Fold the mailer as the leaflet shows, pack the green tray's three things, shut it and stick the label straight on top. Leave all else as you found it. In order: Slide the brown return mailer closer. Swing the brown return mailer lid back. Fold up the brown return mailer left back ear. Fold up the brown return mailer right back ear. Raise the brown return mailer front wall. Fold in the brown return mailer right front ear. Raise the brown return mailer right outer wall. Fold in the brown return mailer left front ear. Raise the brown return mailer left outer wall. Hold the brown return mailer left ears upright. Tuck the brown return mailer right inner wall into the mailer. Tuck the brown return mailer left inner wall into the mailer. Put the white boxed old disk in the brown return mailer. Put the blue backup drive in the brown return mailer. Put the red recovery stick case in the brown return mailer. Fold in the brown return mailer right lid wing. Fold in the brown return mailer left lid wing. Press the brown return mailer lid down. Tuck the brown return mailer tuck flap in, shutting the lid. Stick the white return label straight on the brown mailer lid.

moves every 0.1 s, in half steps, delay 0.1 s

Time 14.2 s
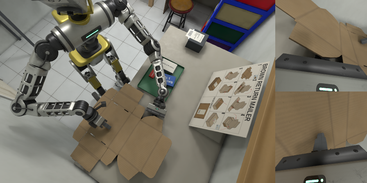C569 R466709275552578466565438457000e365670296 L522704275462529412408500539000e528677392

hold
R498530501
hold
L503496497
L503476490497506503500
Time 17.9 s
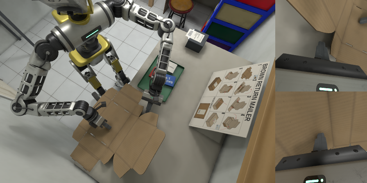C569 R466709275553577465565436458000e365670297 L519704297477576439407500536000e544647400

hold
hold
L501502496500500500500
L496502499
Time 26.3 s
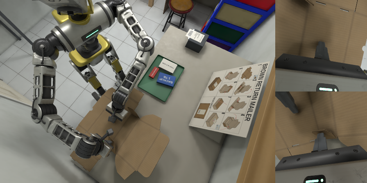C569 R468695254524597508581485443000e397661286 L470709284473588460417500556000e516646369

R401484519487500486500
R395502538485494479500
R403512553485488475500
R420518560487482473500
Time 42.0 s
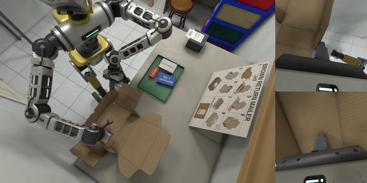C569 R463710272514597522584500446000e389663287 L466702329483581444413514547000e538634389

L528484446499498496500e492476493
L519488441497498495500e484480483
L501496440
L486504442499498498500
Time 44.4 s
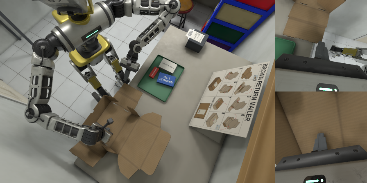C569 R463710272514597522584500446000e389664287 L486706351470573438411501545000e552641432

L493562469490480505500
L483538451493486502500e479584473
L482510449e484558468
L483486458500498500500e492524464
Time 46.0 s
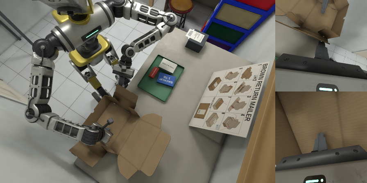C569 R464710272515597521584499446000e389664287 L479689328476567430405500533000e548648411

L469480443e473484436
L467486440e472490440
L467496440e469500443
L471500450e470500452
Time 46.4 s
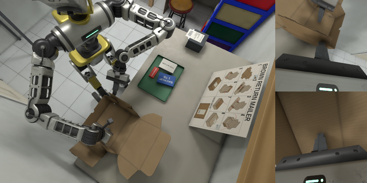C569 R464710272515597521584499446000e389663287 L472684316476567430405500533000e543645397

L484498491504500499500
L497494539511500497500
L497496568
L488504578505500497500
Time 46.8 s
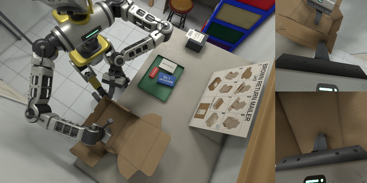C569 R464710272515597521584499446000e389663287 L468683314477570432405500532000e540643392

L481506578505502497500
L482500568508504494500e503480505
Re501510502 L496478528522510481500e487436480
L509458482534516468500
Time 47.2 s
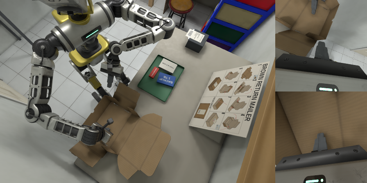C569 R464710272515597521584499446000e389664287 L465683330478573435406502534000e542641396

L522452452544518465500
L533464443547518468540
L550492436544512478540
L566524430539506488540
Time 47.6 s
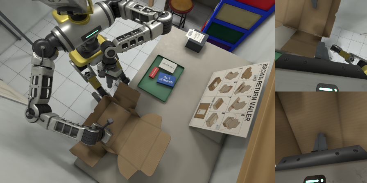C569 R464710272515597521584499446000e389664287 L469674324492592461412512547006e533624386

L578542427538502492540
L580544426535500494540
L572544434531500494535
L565546442524500497500
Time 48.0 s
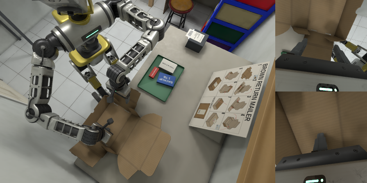C569 R464710272515597521584499446000e389664287 L484680309497599489414504552086e524627376

L552550457515500500500
L540550470508498502500
L523534484
L510514493500500500500
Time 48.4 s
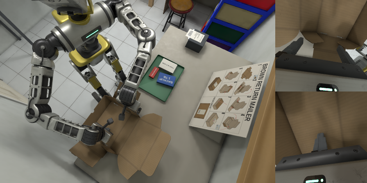C569 R464710272515597521584499446000e389664287 L494690300497600502414496552110e515634368

hold
hold
L492512498501500502500
L483520501503500505500
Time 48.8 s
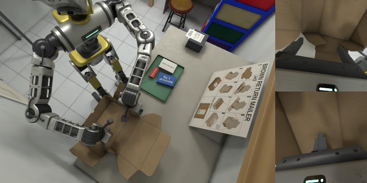C569 R464710272515597521584499446000e389664287 L496691300497600502414496552110e515635368

L472510509504500507500
L468494516506500508500
L463492520507502510500
L462496522507500510500
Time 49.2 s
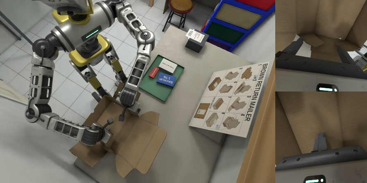C569 R464710272515597521584499446000e389664287 L491692302493600504415492551110e515636368

L462502522507500512500
L462506522509500513500
L463508520511500514500
L465506519509500513500
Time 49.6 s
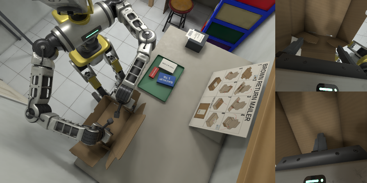C569 R464710272515597521584499446000e389664287 L483690307486599508415484551110e517636369

L478510512501500502500
L488516505495502490500
L497516497495502488500
L505514489498500493484
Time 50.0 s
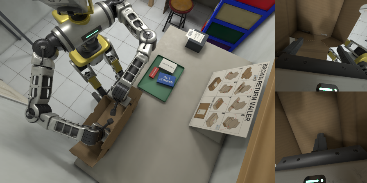C569 R464710272515597521584499446000e389664287 L479691309487599507415485551110e517636370

L513512485497500495500
L513514483497500495475
L513518483493500488500
L513518485490500485487
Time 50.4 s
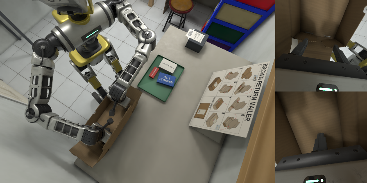C569 R464710272515597521584499446000e389664287 L480693307492600504415491551079e516636369

L509524490496502493500
R498524499 L504522493502500501493
R499506496503496503500 L504526495503500503500
R500482487501494502500 L503524497503500503497
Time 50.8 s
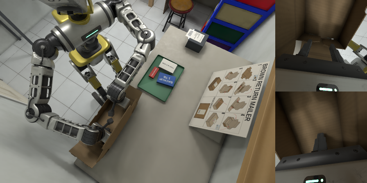C569 R464710272515597521584499446000e389664287 L481694305498600500415498552057e515635369

R493456469500496500500
R484432456499500496500
R481414453496508493500
R483402458494516492500
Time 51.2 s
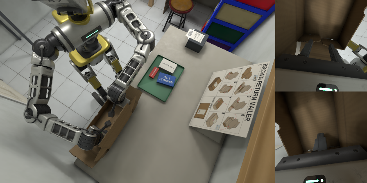C569 R462701267515596522585499448000e390660286 L481694305497600501415497552052e515635368

R478406462493534494500
R467422463494550498500
R461434463496560501500
R461442462498562499500
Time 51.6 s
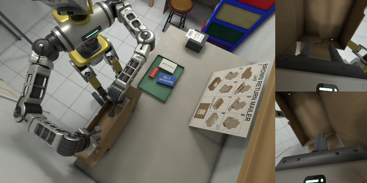C569 R456682259523597513571493430000e384652285 L481694305497600501415497552052e515635368

R466454459496562499500
R471470456494560498500
R478486454493560496500
R484498449493560494500
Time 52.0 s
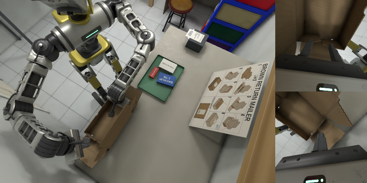C569 R448671251526596498533489406000e378648285 L481694305497600501415497552052e515635369

R486508448493562494500
R486510448492562493500
R484510447492560493500
R484510449492558493500
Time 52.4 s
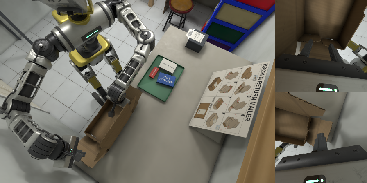C569 R445671240526595481488483402000e375648286 L481694305497600501415497552052e515635369

R485510452492556493500
R487508459493548494500
R495506476497528497500
hold
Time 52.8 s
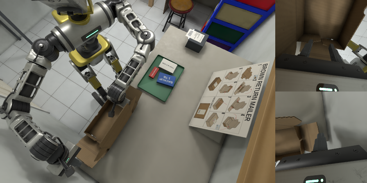C569 R441673231520592466450480416000e374649286 L481694305497600501415497552052e515635369

hold
hold
R501502498500500500500
R499508496498502501500
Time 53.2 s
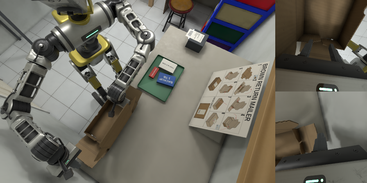C569 R441673230519592465446479418000e375649286 L481694305497600501415497552052e515635369

R491534481482504511500
R486562471472508519500
R489580480479506515500
R501580498497500503500
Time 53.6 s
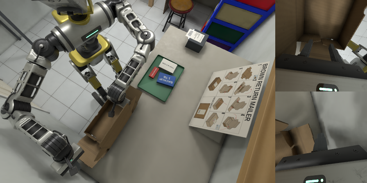C569 R439681226510587452446464424000e373651287 L481694305497600501415497552052e515635369

R513546519523494486500
R523504534543492475500
R532478547545490474500
R537466552535492479500
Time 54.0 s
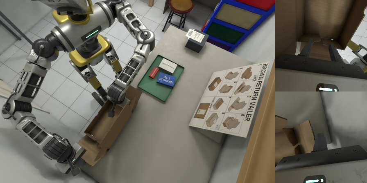C569 R442688231521593470446485417000e372653288 L481694305497600501415497552052e515635368

R535460550520496487500
R531464544507498496510
R525476536
R520486531500500500518
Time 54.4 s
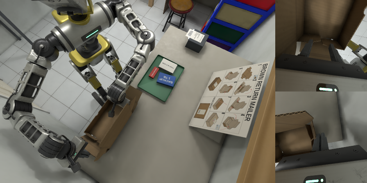C569 R448680242529594482448500415010e374652287 L481694305497600501415497552052e515635369

R519494527
R520496525500500500512
R520498525
R521502527499500498515
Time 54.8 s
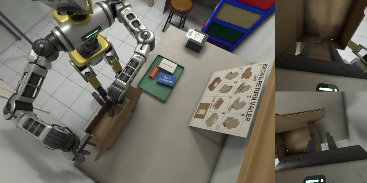C569 R452678248529594481448500415032e375652287 L481694305497600501415497552052e515635369

R523516528498500493500
R524532526496500493513
R524544524496500493500
R525550522496500491507
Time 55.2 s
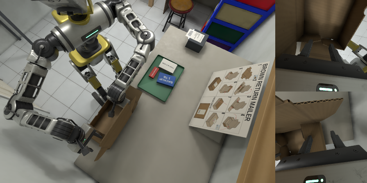C569 R456682254533592479448499415059e374654287 L481694305497600501415497552053e515635368

R521552514495500490500
R516552509495500490500
R512550501495500490500
R507550496495500490495
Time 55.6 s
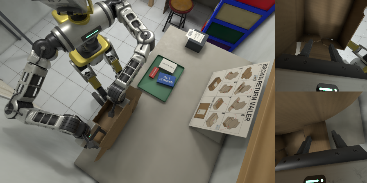C569 R460692257540588475448500415066e371657289 L481694305497600501415497552053e515635368

R503546490496500493500
R500542487496500493484
R496536484
R492530483498500499486
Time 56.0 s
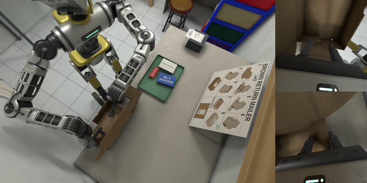C569 R460700256545585472448500415050e367660291 L481694305497600500415497552053e515635369

R494524486
R496518486500500500485
R495514488
R496512486499502502490
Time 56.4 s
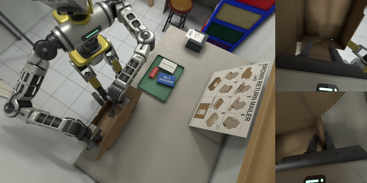C569 R459704254546584473448501414025e366661292 L481694305497600500415497552053e515635369

R494512486499502504490
R492512483499502504490
R492512483497502503490
R494512486496502505490
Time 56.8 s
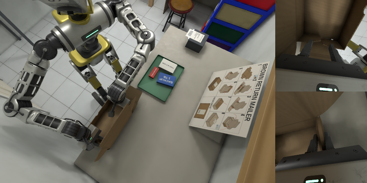C569 R459704254547584474448503414021e366660292 L481694305497600500415497552053e515635369

R494510486
R494506486
R494502486
R494500486
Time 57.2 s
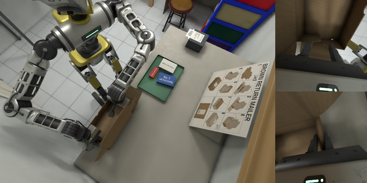C569 R459704253547585474448503414020e366660292 L481694305497600500415497552053e515635369

R495500488494502505490
R495500488495502503491
R496500491495502503492
R496502493497502503493
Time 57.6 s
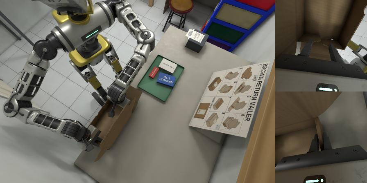C569 R459703253546585474448502415013e366660292 L481694305497600501415497552053e515635368

R498502493497500503494
R499502496499500502495
R499502496499500502495
R499502496499502502495
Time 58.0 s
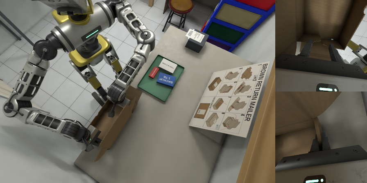C569 R459703252546585473448501415009e366660292 L481694305497600501415497552053e515635368

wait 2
R499510496499500502504
R499520496
R497528495501502502500
R497536495
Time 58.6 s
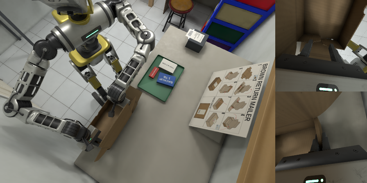C569 R459703252546585472448500415009e366660292 L481694305497600500415497552053e515635368

R497542495
R497546495501502504504
R497546497
R497542497
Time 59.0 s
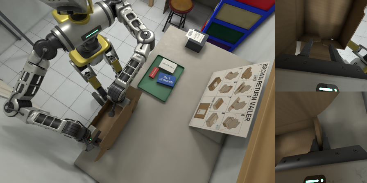C569 R459705252546584472448500415010e366661292 L481694305497600500415497552053e515636368

hold
hold
R497540495
hold
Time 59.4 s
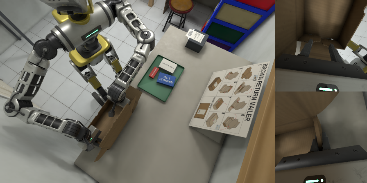C569 R459705252545585472448499415010e366661292 L481694305497600500415498552053e515636368

hold
hold
L502496499503498497500
L502470501499496496511
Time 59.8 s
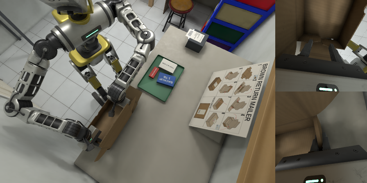C569 R459706252545585472448499415009e366661292 L481694305497600500415498552053e515636368

L502448501495484494500
L507440504492468491460
L508444507489452488460
L509450511489444488460
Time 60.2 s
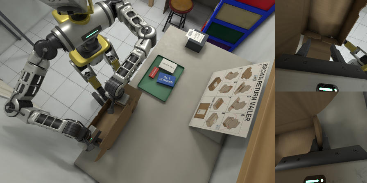C569 R458706252545585472448499415009e366661292 L482685307502600497409503542050e517629370

L513454514488442490476
L514460515485442494500
L521472521482442499500
L527488529479444506500
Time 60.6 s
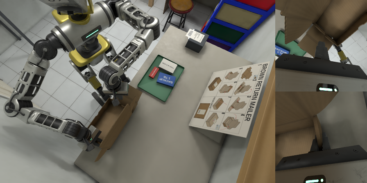C569 R458706252545585472448499415009e366661292 L484674310512599489401512500000e519620374

L535508537475446515500
R499538496 L538524540470450523500
L541532543470452524500
L543532544469454526500
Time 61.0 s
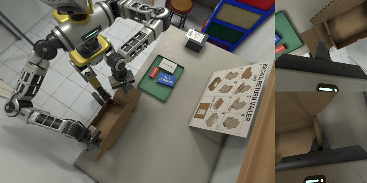C569 R458706252545585472448499415009e366661292 L491674319510596475408499461000e533619386

L545532546469454526500
L547532547469454526500
L545532545469454526500
L542534542472458523500
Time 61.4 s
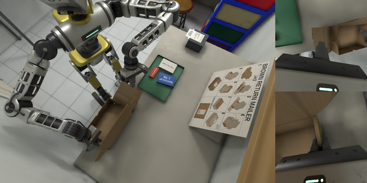C569 R458706252545585472448499415009e366661292 L500680329504589455429470436000e546627407

L527546522483474514500
L508560502494490505500e506534514
L496568484e499532483
Re501508502 L490566476e494532469
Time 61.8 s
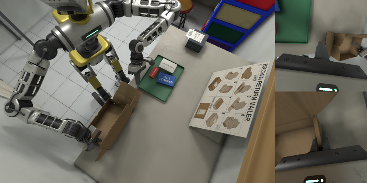C569 R458706252545585472448499415009e366661292 L506689335504582443447454429000e551636420

L484536468502500499500
L480500463507498498500
L482476463519496491500
L487464467532494482500
